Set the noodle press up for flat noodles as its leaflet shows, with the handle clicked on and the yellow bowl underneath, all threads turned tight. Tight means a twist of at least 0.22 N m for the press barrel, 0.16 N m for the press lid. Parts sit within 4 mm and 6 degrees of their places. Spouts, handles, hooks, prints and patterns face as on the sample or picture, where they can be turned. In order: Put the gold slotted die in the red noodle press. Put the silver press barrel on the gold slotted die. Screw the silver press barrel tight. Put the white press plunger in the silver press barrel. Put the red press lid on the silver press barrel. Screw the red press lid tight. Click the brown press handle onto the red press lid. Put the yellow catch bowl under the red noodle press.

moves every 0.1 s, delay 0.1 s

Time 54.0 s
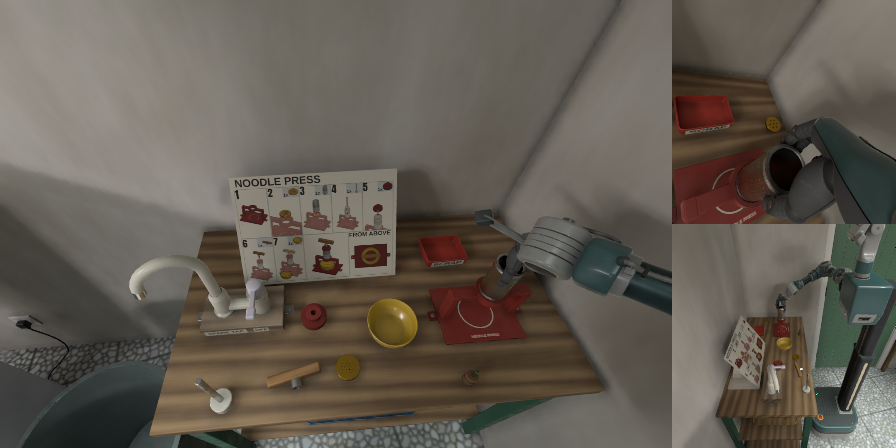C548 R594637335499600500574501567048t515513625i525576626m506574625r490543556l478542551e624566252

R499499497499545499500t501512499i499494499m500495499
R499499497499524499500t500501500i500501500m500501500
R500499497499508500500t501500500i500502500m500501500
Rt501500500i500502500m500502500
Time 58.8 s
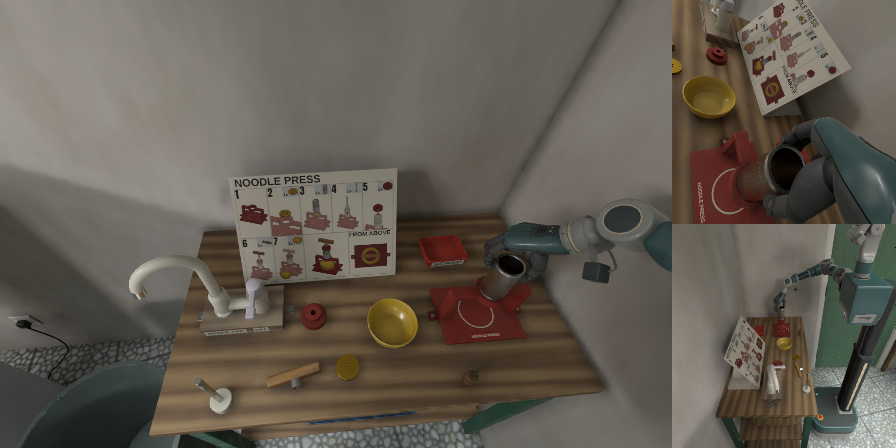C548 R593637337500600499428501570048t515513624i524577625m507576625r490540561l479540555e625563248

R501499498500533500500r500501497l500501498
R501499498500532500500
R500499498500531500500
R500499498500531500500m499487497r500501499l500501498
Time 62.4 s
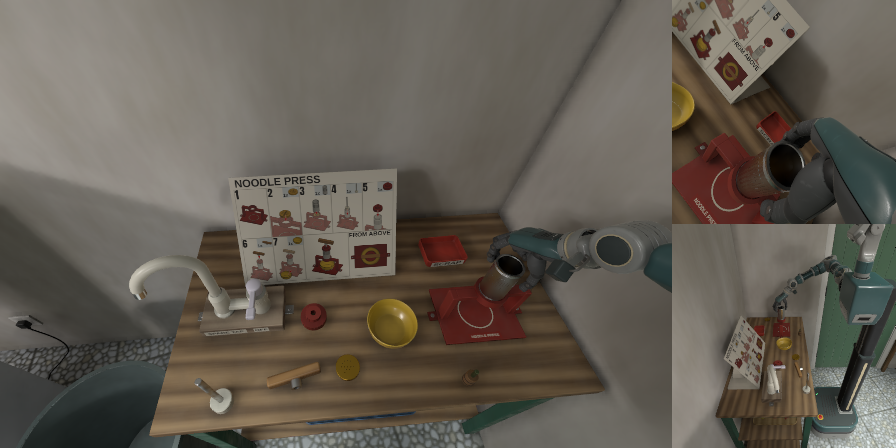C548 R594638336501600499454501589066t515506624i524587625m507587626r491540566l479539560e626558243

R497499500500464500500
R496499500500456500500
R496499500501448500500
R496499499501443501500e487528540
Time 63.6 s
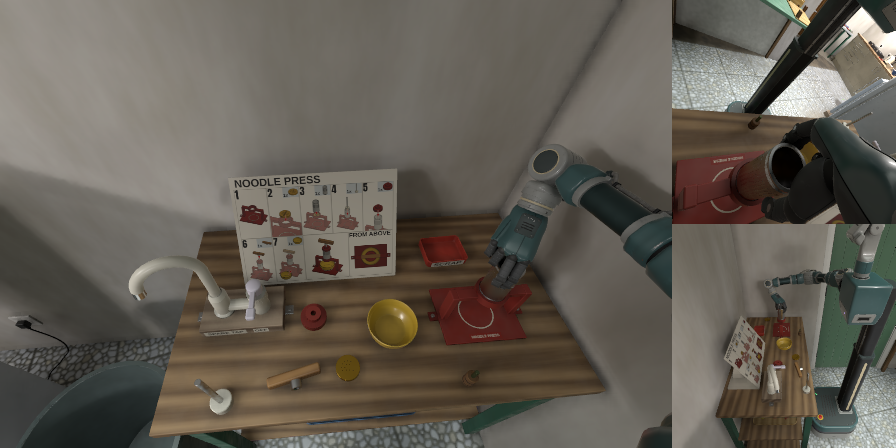C548 R592637336498600500452500413057t515510625i523582625m507583626r491540566l479539560e610578279

R500499497500496498500t500504500i500495500m500495500
R500500498500526499500t500504500i500501500m500494500e506497492
R500500500500548499500t500499500i500501500m500494500
R500500500500557500500t501502500i500498500m500498499
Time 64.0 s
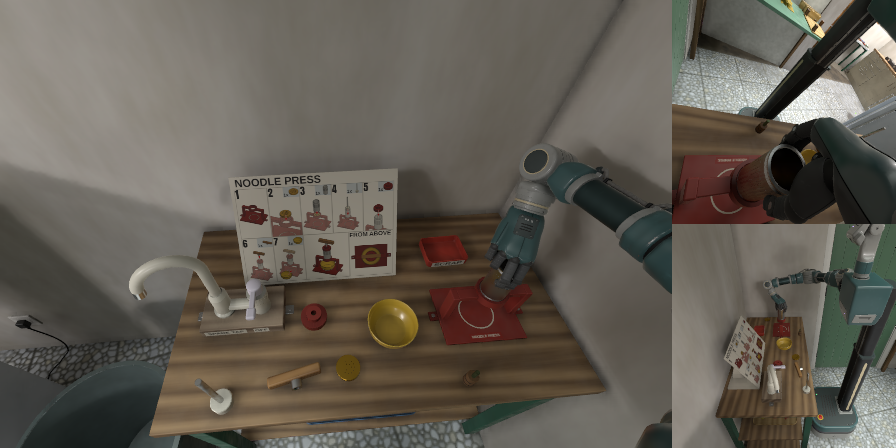C548 R592637335500600500447500415052t514512625i524580625m507577626r491540566l479539560e609576281

R500500500500559500500t502512499i499493500m499495498r500500499l500500498
R501500501500559500500t502521497i499489499m499491497r500500497
R501499500500559500500t502524496i499489498m499489497l501500497
R501499500500559500500m500489497r500500497
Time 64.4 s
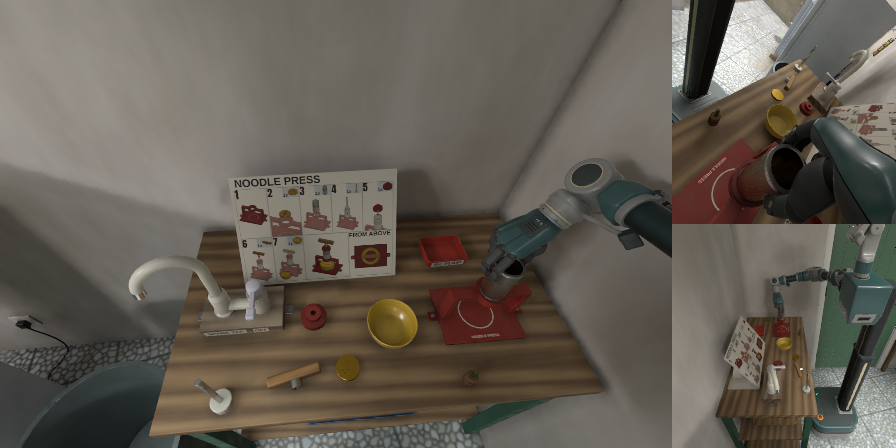C548 R592637336501600499402500479049t515514624i524578625m506577625r491540564l479539558e617574269

R501499500501559500500t502524496i499487498m500487497r500500497l501501498
R501499499501559500500l500500498
R501499499501555500500r499500497l500500498
R501499499500546500500
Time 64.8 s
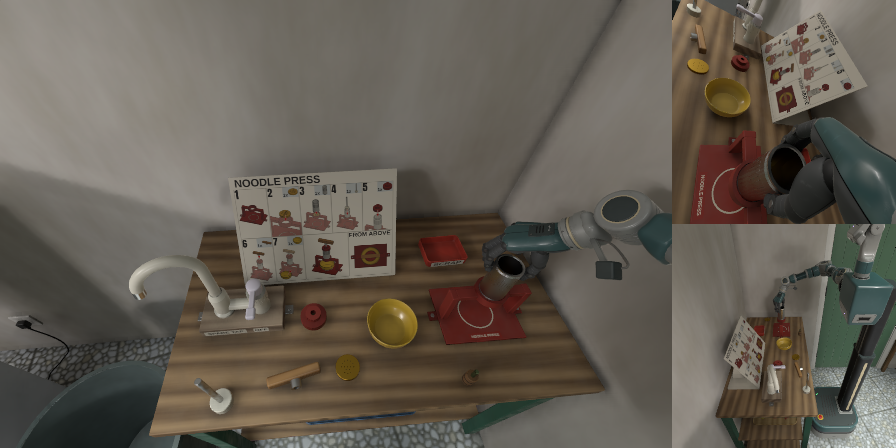C548 R593637337501600499417501555048t514514624i524578625m506576625r491540561l479540555e624565252

R501499499500538500500r500501497l500501498
R501499499500533500500
R500499498501532500500
R500499498500531500500r499501499l500501498
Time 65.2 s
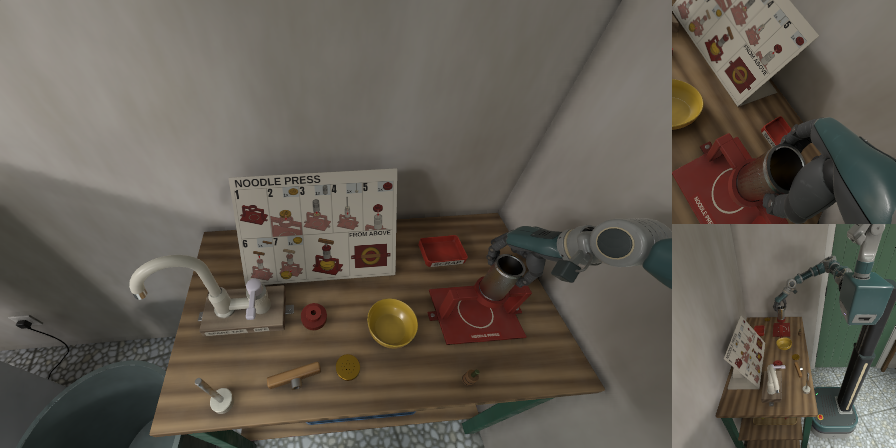C548 R594637337500600499455501589048t515514625i524578625m506576625r490541558l479541553e626559244

R499499498500531500500
R499499498500531500500
R500499498500534500500m500489497r500501499
R500499498500538500500
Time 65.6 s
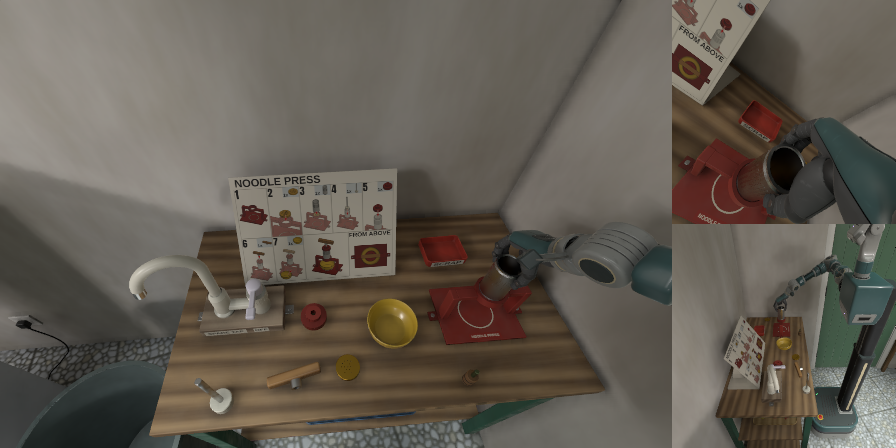C548 R594637336500600499497501600048t515514625i524578625m506576625r490541557l478542551e626557242

R500499498500543499500
R500499498500549499500
R500499498499555500500e493525531
R501499498499558500500
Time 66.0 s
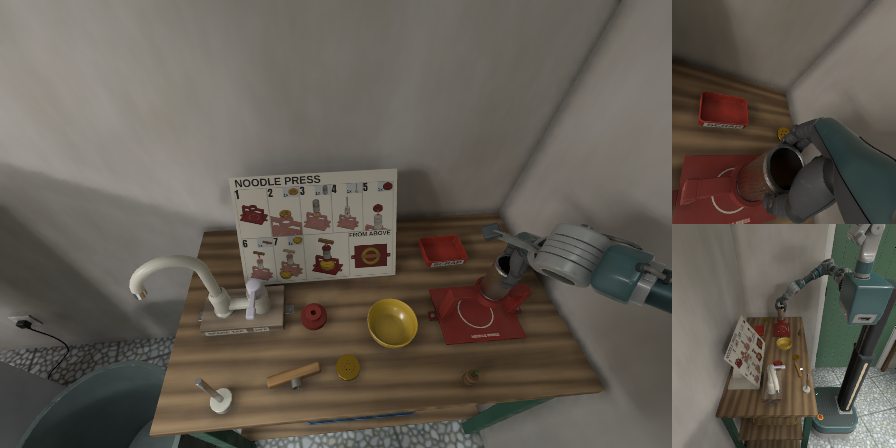C548 R594637335500600500555500584048t515514625i524577625m506575625r490542556l478542551e625563248

R500499498499553499500t500518497i499491499m500492498r500501500
R500499497499535499500t500506500i500498500m500498500r500501500
R500499497500515500500t501500500i500502500m500501500r500499500
R500499497500504500500t501500500i500503500m500502500r500499500
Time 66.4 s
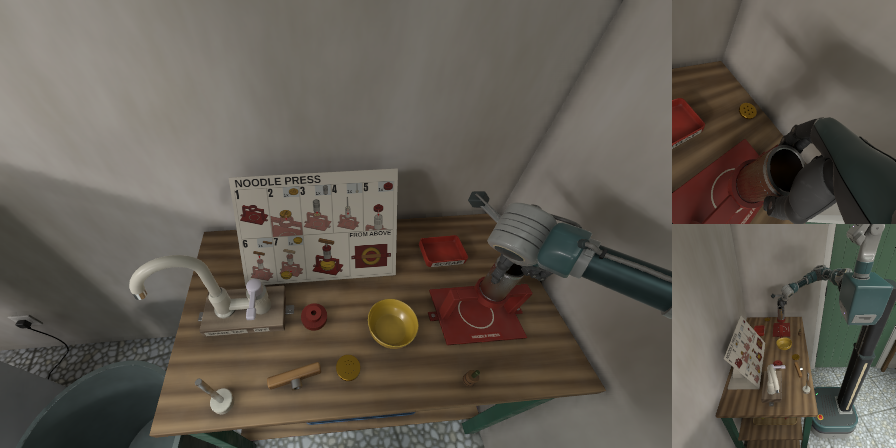C548 R594637334500600500593500538050t514511625i525577625m506575625r490543556l478542551e621572260

Rt501500500i500503500m500503500
Rt500499500i500503500m500504500
Rt500496500i500506500m500508500r500500502l500499501
Rt500494500i499507500m500509500r500500504l500499504
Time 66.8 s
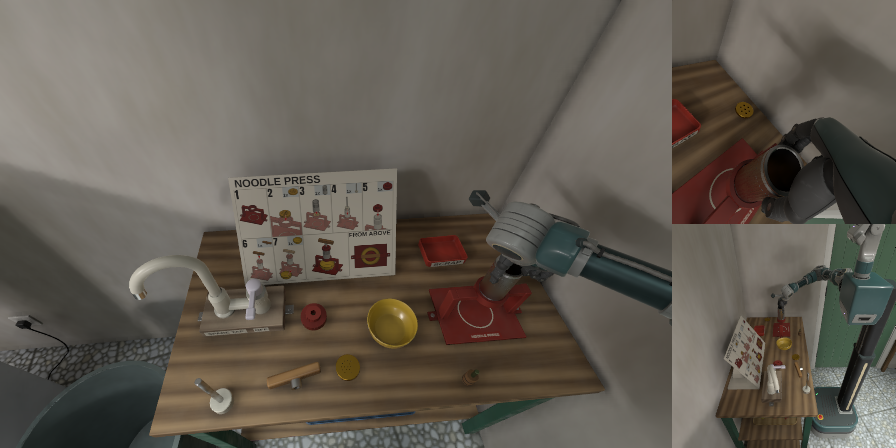C548 R594637334500600500593500536056t515509625i525581625m506579625r490542556l478542551e620573261

Rt500496500r500499503l500499503
R499499499500495500500t500500499r500499506l501499505
R499499500500476500500t500502500l500500503
R500500500500457500500r500500504l500500503
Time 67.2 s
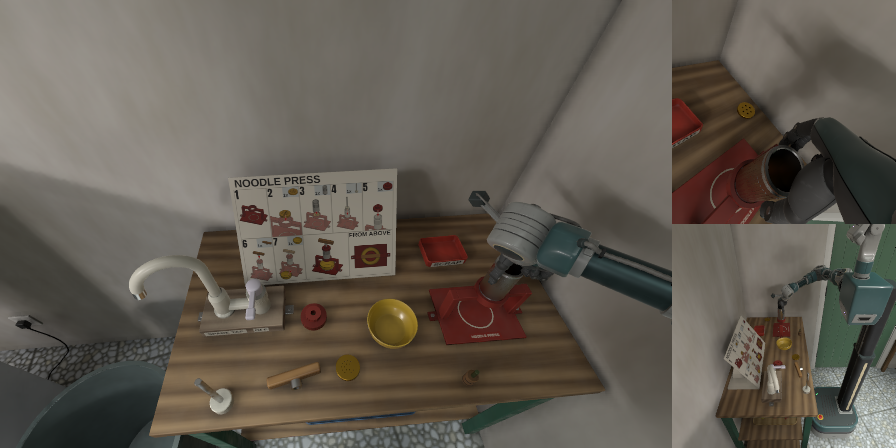C548 R594637334500600500591500541066t515506624i524587625m506587625r490540562l478540556e621573261

R500499499500446500500r500500502
R499499499501444501500r500500502
R499499501501448501500l501500501
R499500501501452501500
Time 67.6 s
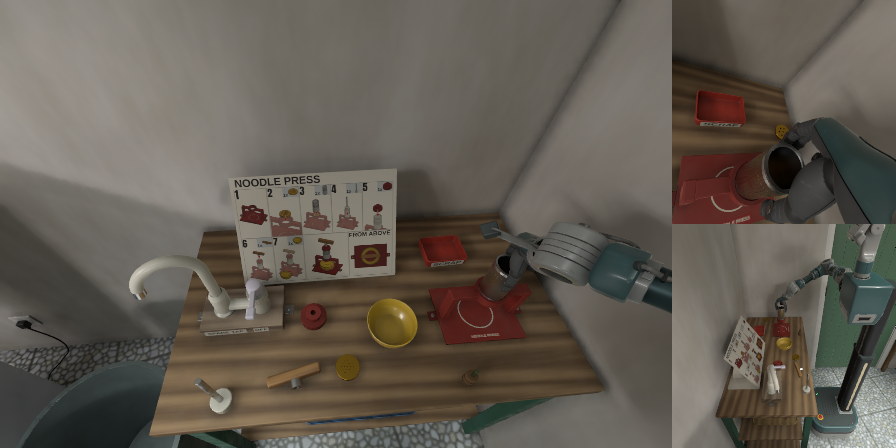C548 R594638335500600499542501591065t515507625i524587625m506587625r490540566l478540558e625563248

R498499501501457500500
R499499501501463500500l500499501
R499498500501468500500
R499499500501470501500
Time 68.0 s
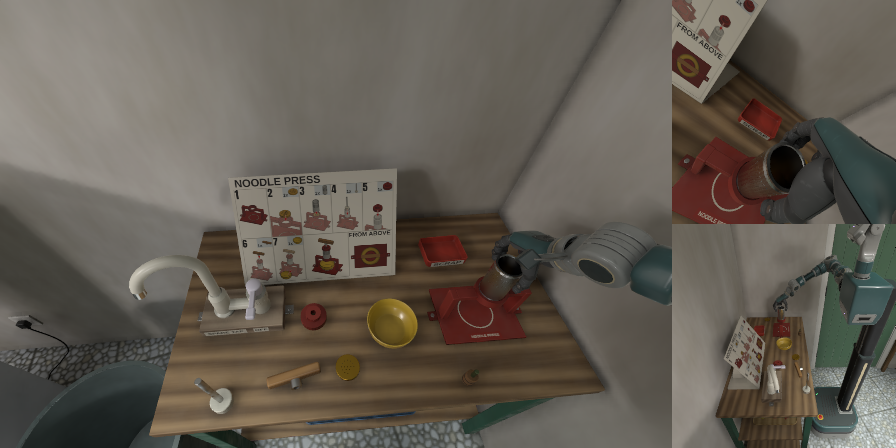C548 R594638336501600499487501599065t515507625i524587625m506587625r490540566l479539559e626557243

R499499500501470500500
R498499501501469500500
R497499500501468500500
R497499500500465500500
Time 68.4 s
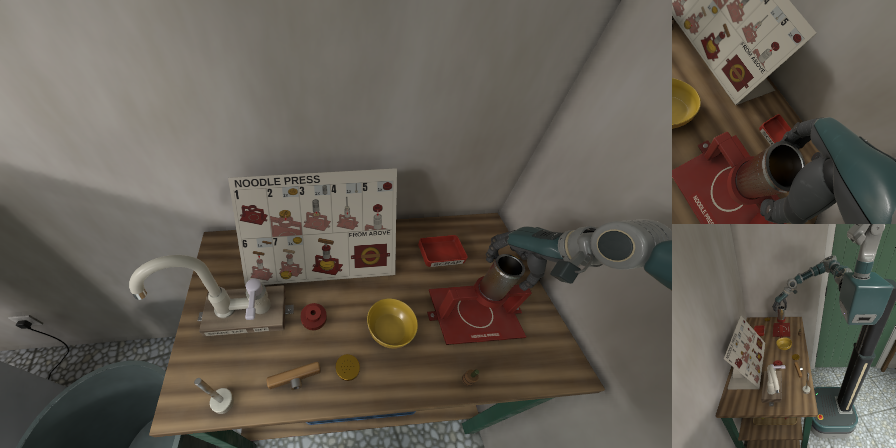C548 R594638336501600499448501585065t515507625i524587625m506587625r490540566l479539559e626558244

R496499500500459500500
R496499500501452500500
R496500499501447501500
R497499499500444500500e485524541
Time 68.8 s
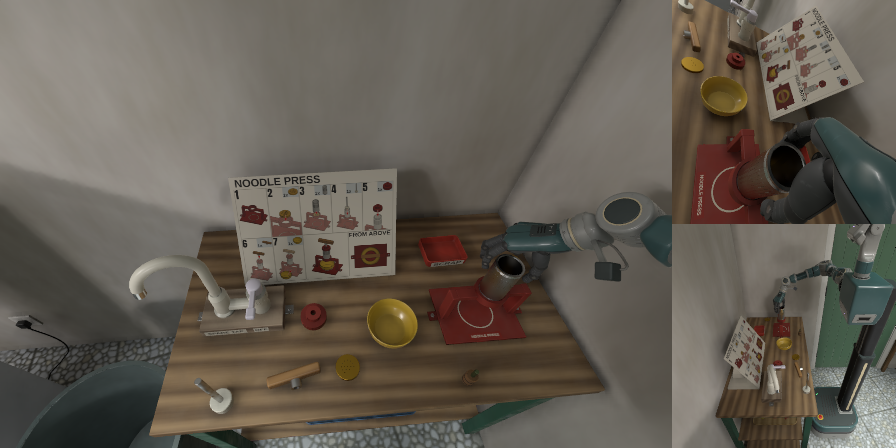C548 R593638337501600500409501542065t515507625i524587625m506587625r490540566l479539559e624565251

R497499499500443500500
R497498499501443499500
R497500497500443499500
R498499496500443499500t500502500i500497500m500497500
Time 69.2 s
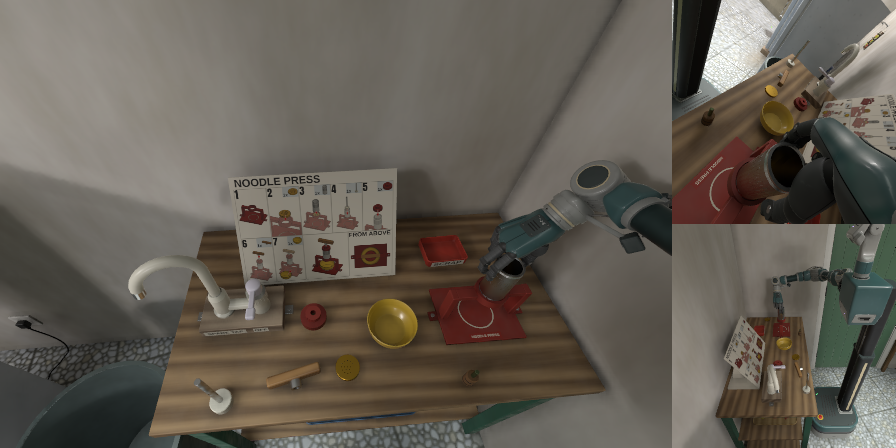C548 R592637336499600501406500466065t515507625i524587625m506587625r490540566l479539559e617574267

R498500496500444498500t500503500i500495500m500495500
R499499497500449498500t500504500m500495500e482501527
R499499498500467498500i500495500m500495500
Rt500503500i500495500m500495500
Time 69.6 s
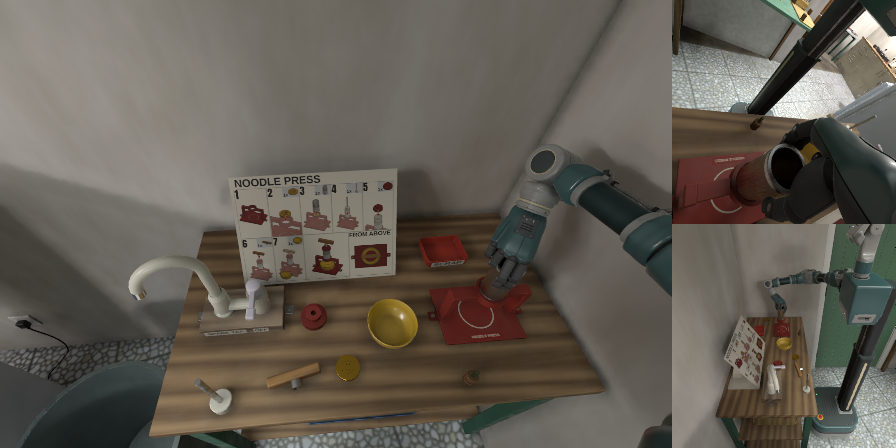C548 R592637335499600500452500412057t515510625i524582625m506582625r490540566l479539559e610577280

Rt500503500i500499500m500495500
Rt500504500i500501500m500495500
R500500499500500500500t500499500m501500500
Rt501511499i500493500m500494499r500500499l500500499
R499500499500504500500t502523496i499487499m500488497r500500497l501500497
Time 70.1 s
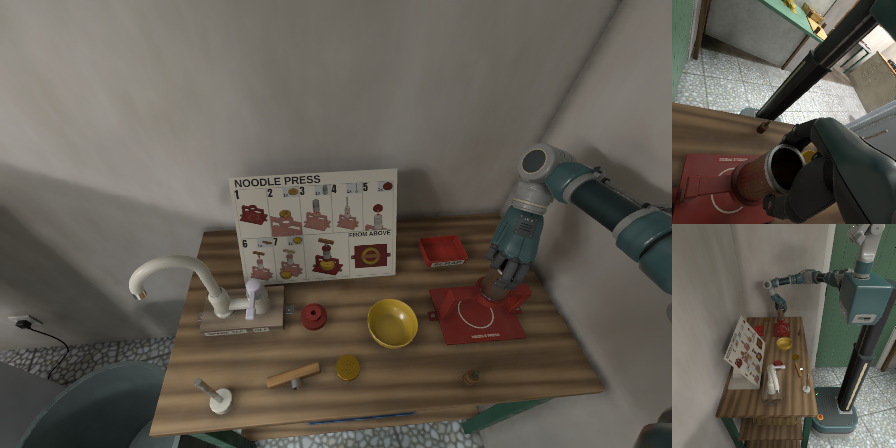C548 R592637335500600500456500410053t515512625i524581626m506578626r490540566l479539559e609577282

R499500499500521499500t502531493i499484497m500484495
R499500499500539500500r500500497l501501497
R500500499500549500500t503532492i498482497m500482495r500500497
R500500499500552500500r500500497l500500498
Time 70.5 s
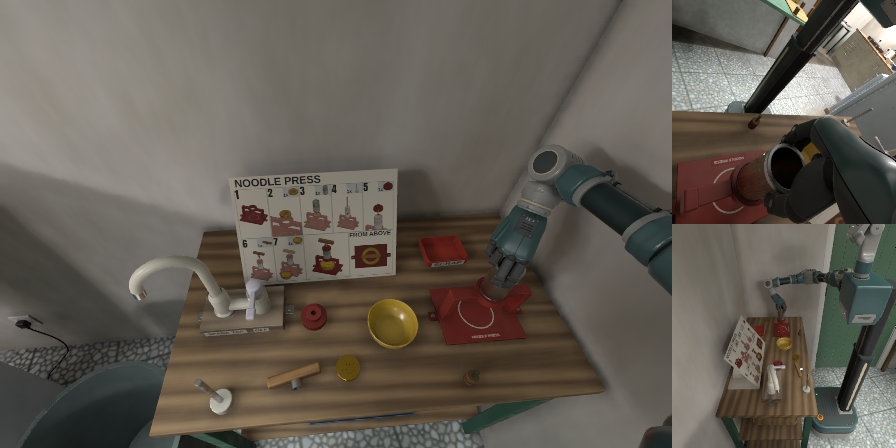C548 R592637335500600500435500424048t514515624i524578625m506577625r490540563l479539556e611577278

R500500500500553500500r500500497l500500498e521488464
R500500500500554500500
R501500500500554500500t504533492r500501497l500501498
R501500499500554500500
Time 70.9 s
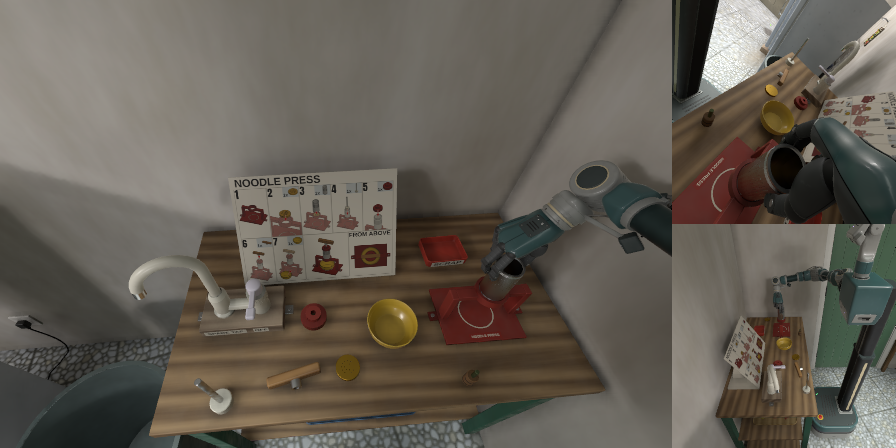C548 R592637336501600500401501486048t515515624i524578626m506576625r490540560l479540554e619573265

R501500499501553500500
R501500499501552500500m499484496r499501498l500501499
R501500499501546500500
R501500499500541500500
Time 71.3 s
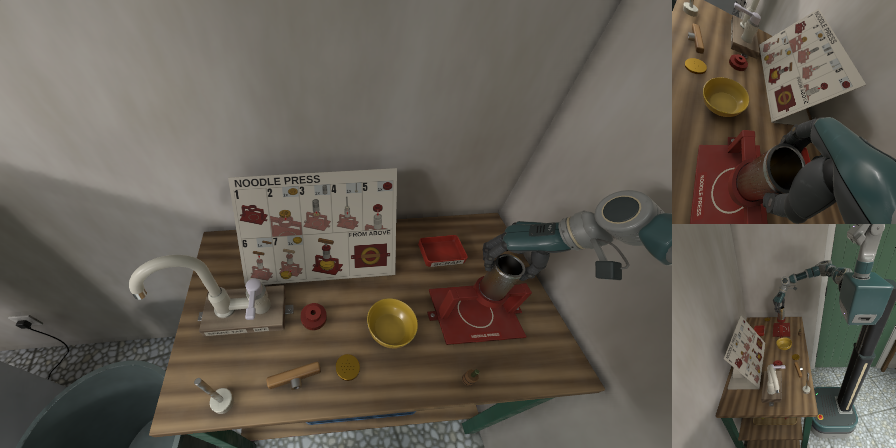C548 R593637337501600499417501556048t516514625i524578626m506576625r490541557l478541552e625564250

R501500499500537500500m500484495r500502499l500500499
R500500499500534500500
R500500498500531500500
R500500498500530500500
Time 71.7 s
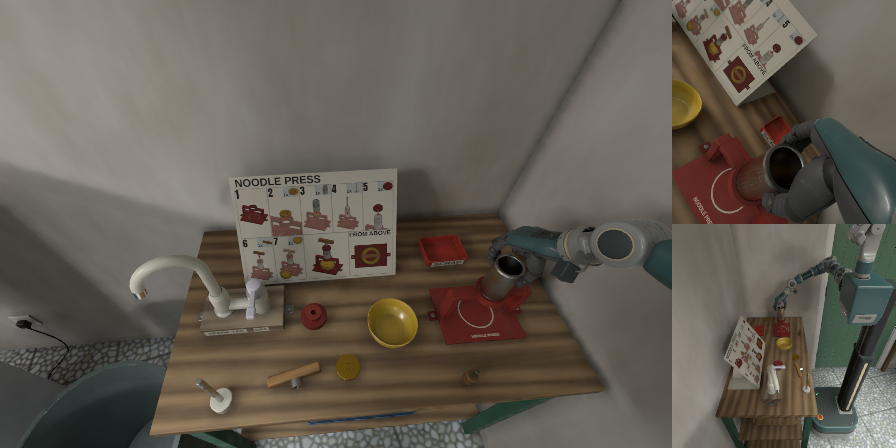C548 R594637337501600500456501590047t517514625i524578626m506575625r490543556l478542551e626558244

R500500498499532500500
R500500498499533500500t500533492
R500500499500534500500
R500500499501536500500
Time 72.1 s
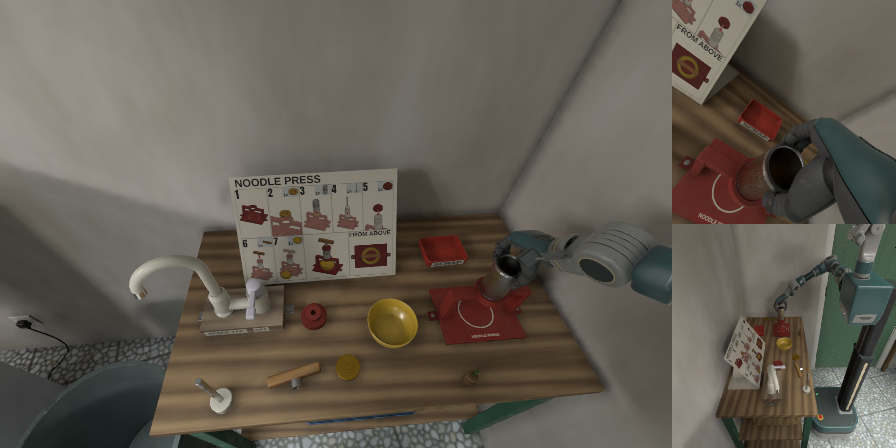C548 R594637336500600499498501600047t516514625i524578626m506575625r490543556l478541551e626557243

R501500498500537500500
R501500498500536499500
R501500498499534499500
R502500498499533500500t506533492
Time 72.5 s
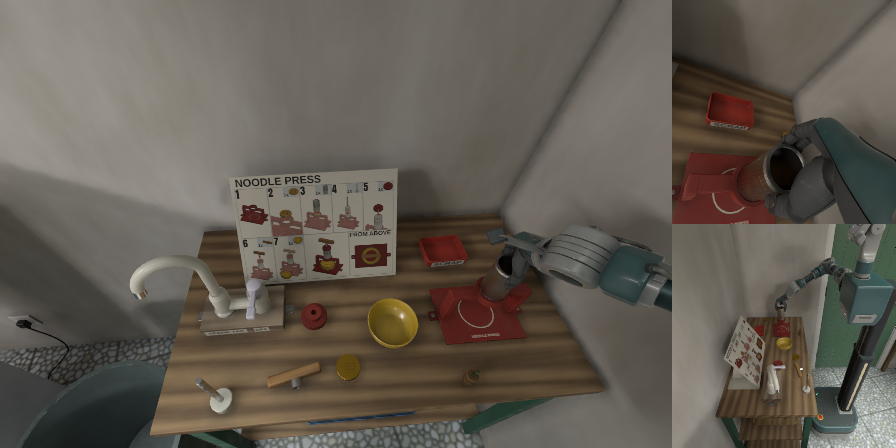C548 R594637336500600500545500590047t512514624i525577626m506575625r490543556l478541551e626562247

R502500497499532500500t510533492e494514521
R501500497499529500500
R499499499499526499500t512533492m500489497
R497499500500524500500
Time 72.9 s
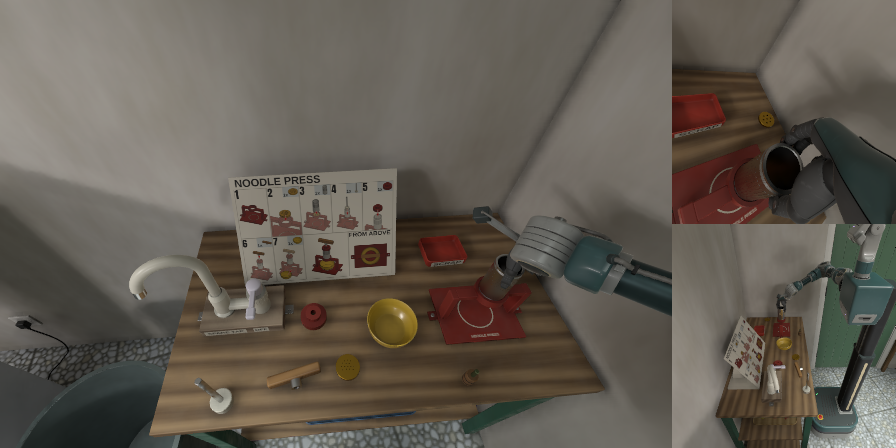C548 R595638335500600500577500563043t509516624i525576626m506571624r490543556l478541551e623568255

R496499502500524500500t513532491i497484496m500494498
R497499502500521500500t516531492i497483496
R497499504500516500500
R497498505500509501500t518528492m500496499
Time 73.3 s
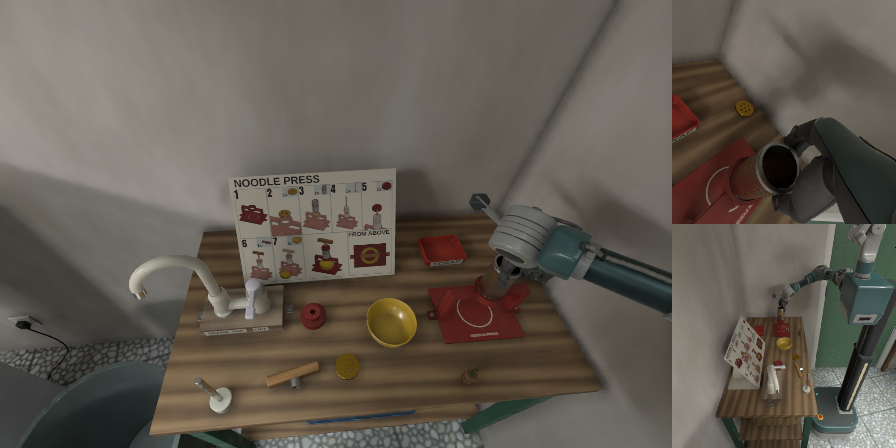C548 R594638334500600499593500536036t506520623i524575625m506567623r490543556l478541551e620573262

hold
Rt521527492i497484496
hold
Rt522527492i497483496m500498500
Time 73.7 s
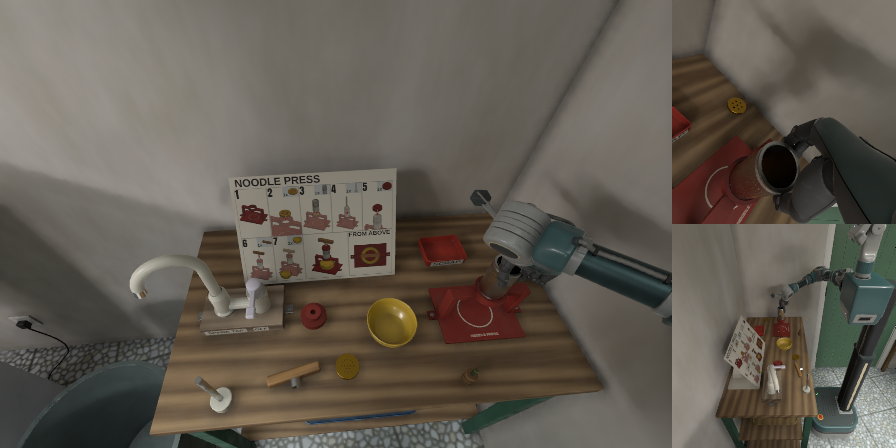C548 R594638333500600499596500529034t506521623i523575625m506566623r490543556l478541551e620574263

R496498507501501501500t515520496i499488498
R497498508501502501500t504505500i501497500m500500499
Rt499499500i501501500m500501500
R496499508501500501500t500499500i501502500m500502500
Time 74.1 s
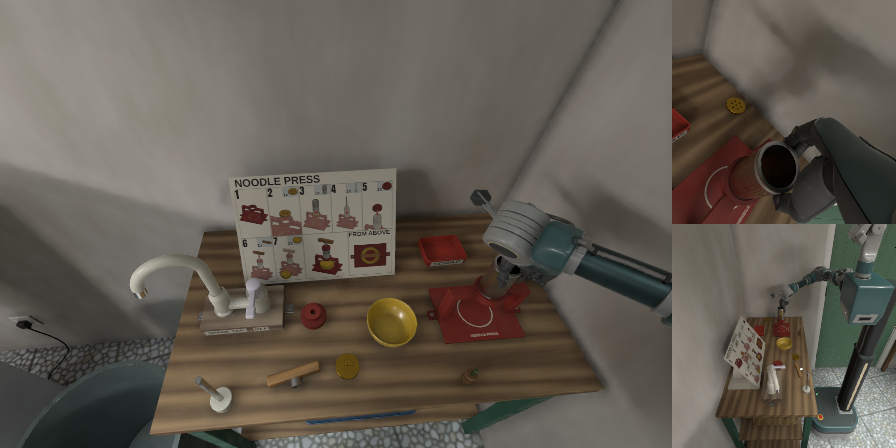C548 R594638334500600499596500528035t505520623i522575625m506566623r490543556l478541551e619574263

R496499505t503499500i501502500m500502500
Rt504499500i500503500m500502500
R497496503t507495501i500506500m501507500r500499502l500499501
R497486502t512490501i500511500m501515501r500498504l500499503
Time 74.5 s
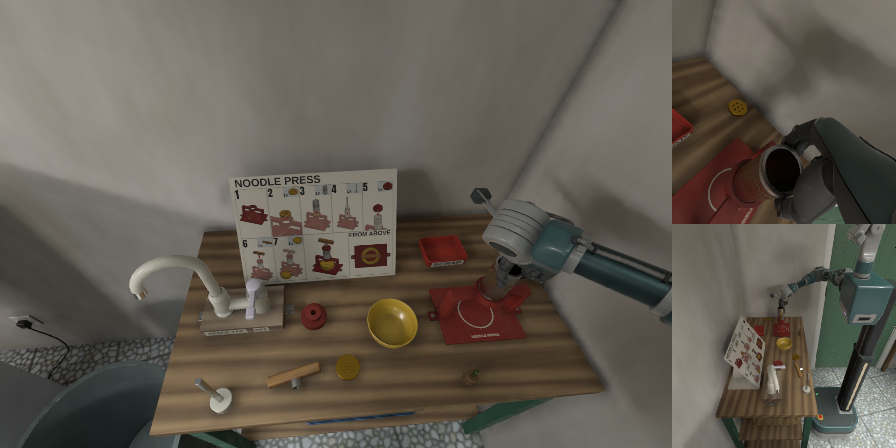C548 R594638334500600500596500528044t502516622i523578625m505571624r490543556l478541551e619574263

R499475500t515488501i501511500m501519501r500496505l501498506
R507467494t513491501i501506500m500511501r500498506
R515467487t504498500i501500500m500503500r500500504l501500502
R526474480t498502500i500498500r500501503l500500502
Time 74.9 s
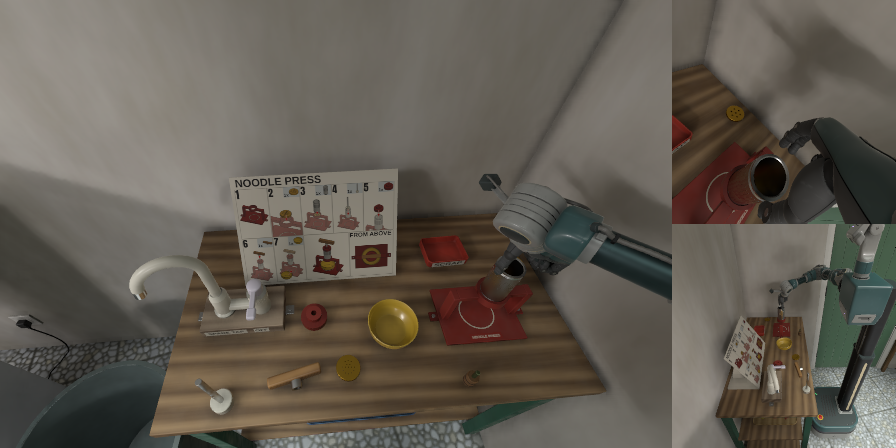C548 R596628333499600500596500528071t519503624i524589625m506589625r490540562l478539556e621572261

R532485476t496503500r500500502
R529492478r500500502l500499502
R520495484r500500502l501500502
R509498492
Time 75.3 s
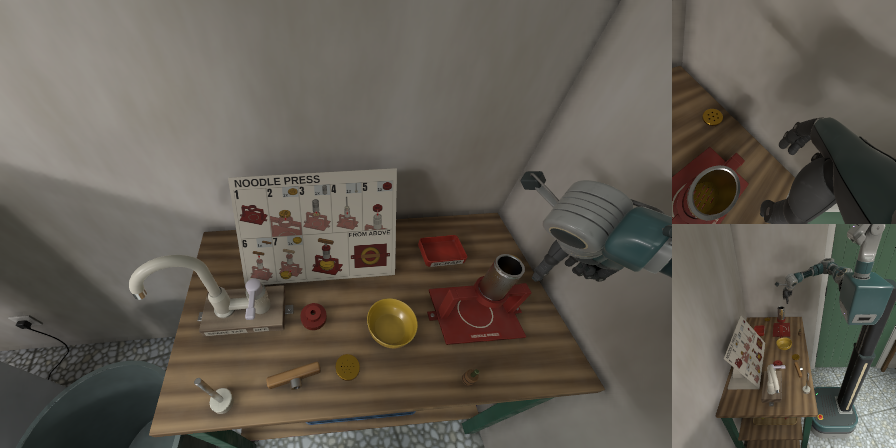C548 R607622325499600500596501528067t515506624i524587625m506588625r490540565l478539558e625561249

hold
hold
R499499499
hold
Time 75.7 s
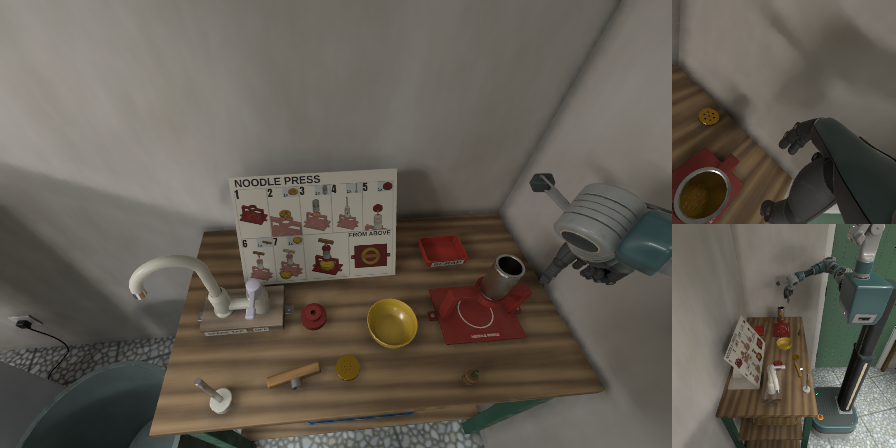C548 R609622324499600500596501528067t515506624i524587625m506588625r490540566l479539560e626559246

hold
R497499500500496499500
R496500502500491499500
R493501503500486500500
R492501504500483500500
R491500504500481500500
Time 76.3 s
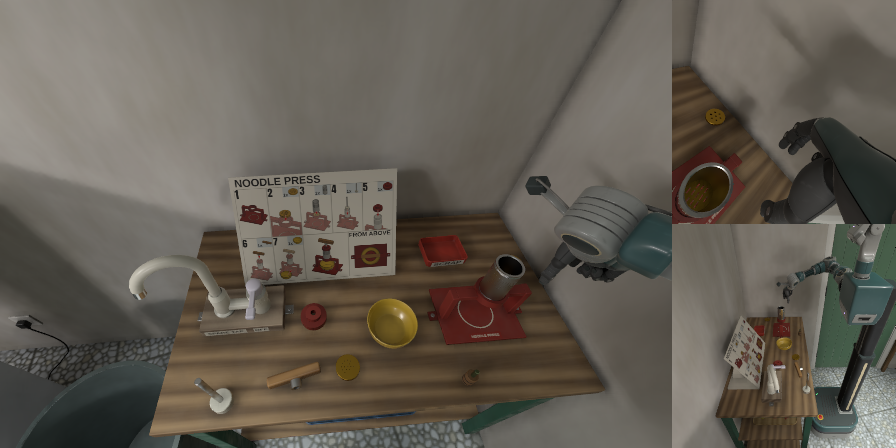C548 R608622325500600500592500538067t515506624i524587625m506588625r490540566l479539560e626558245

R491500505500481500500
R491501505501481500500
R491501504501480500500
R491501504500480500500
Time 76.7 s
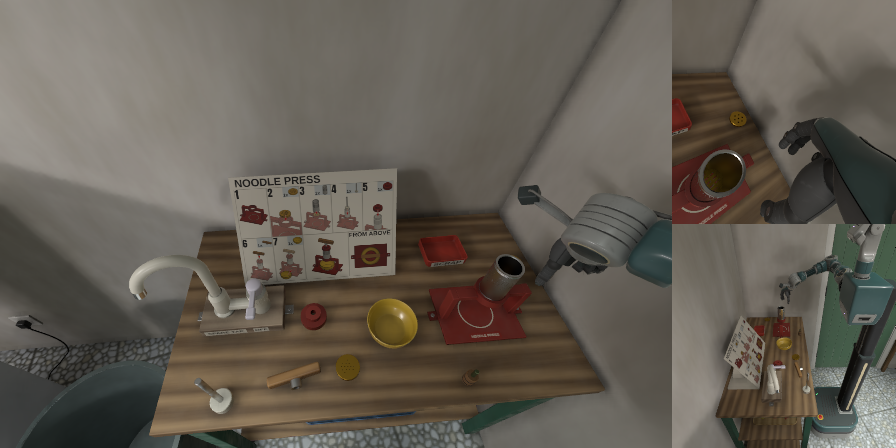C548 R605623327500600499579500561067t515506624i524587625m506588625r490540566l479539560e626556242

R491500504500481500500
R491501505501481501500
R491501505501481501500
R492501504500481500500
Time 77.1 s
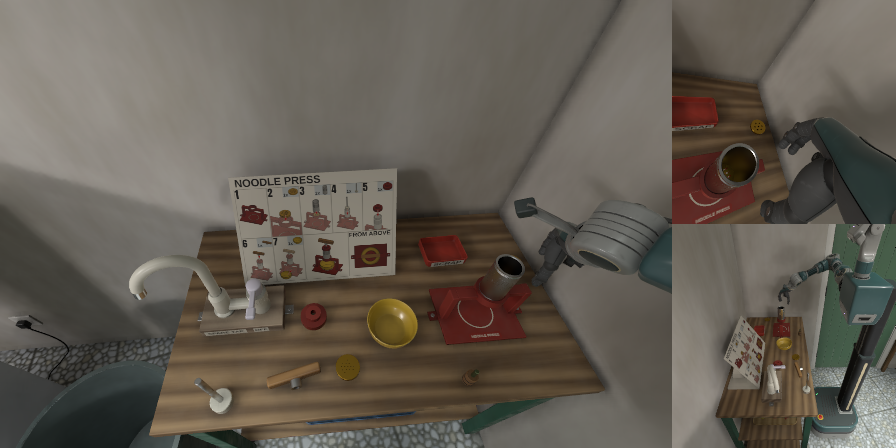C548 R602623330500600499560500580067t515506624i524587625m506588625r490540566l479539560e626554240

R491501504500480500500
R491501505501480500500
R492500505501481500500
R492500505501481500500
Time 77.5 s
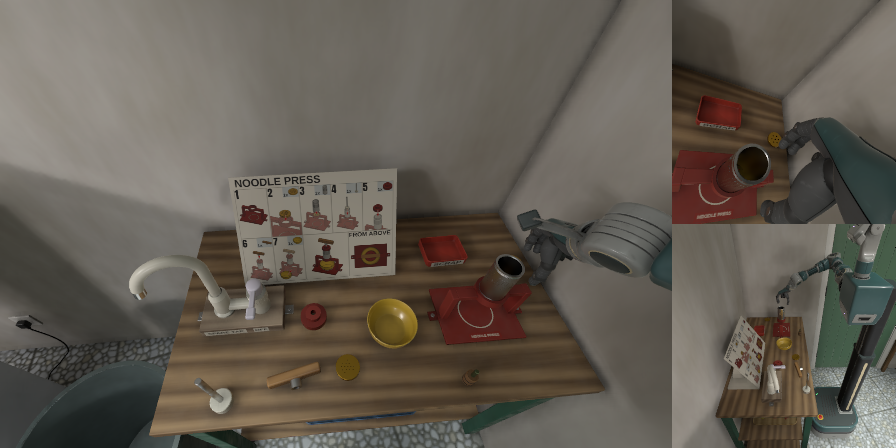C548 R599624332500600499535501594067t515506624i524587625m506588625r490540566l479539560e626552238

R491500505500481500500
R491501504500481500500
R491502504500481500500
R493505503501484500500
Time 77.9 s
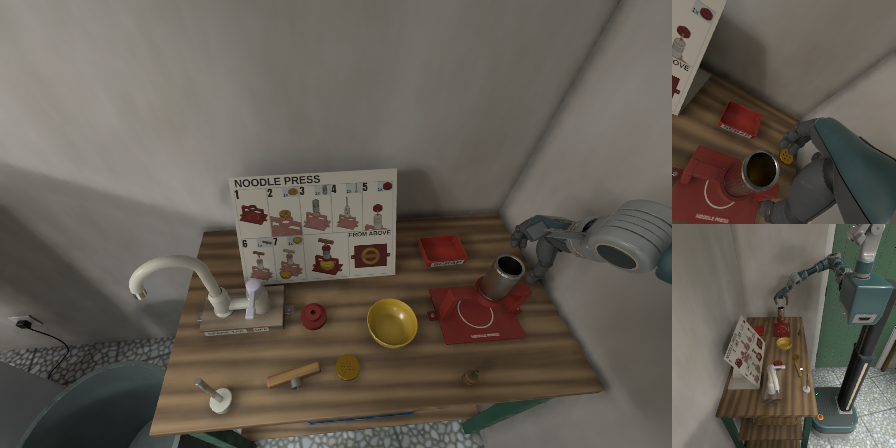C548 R596624334500600499510501600067t515506624i524587625m506588625r490540566l479539560e626552238

R494510502501488500500
R496518501500493500500
R497523500t500504500i500497500m500497500
R498524499t500506500i500494500m500495500
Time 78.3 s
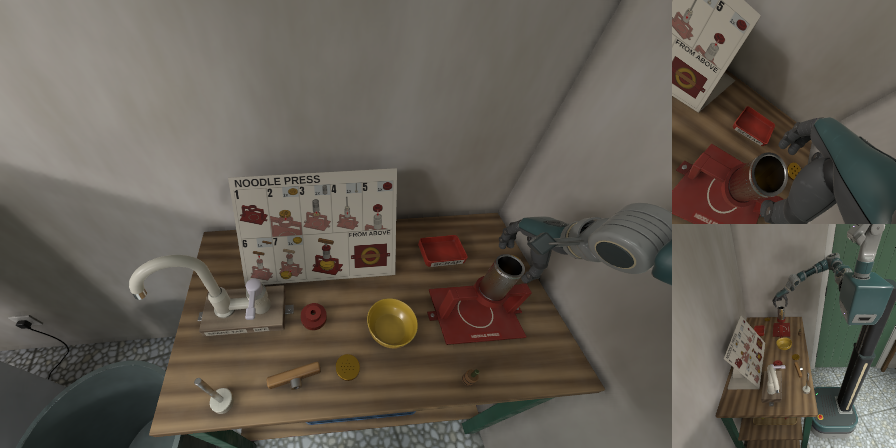C548 R594629336501600500492500600067t515506624i524587625m506588625r490540566l479539560e626554240

R499521498t500506500
R499512498t500505500i500495500m500495500
R499504498500501500500t500505500i500495500m500495500
Ri500495500m500495500
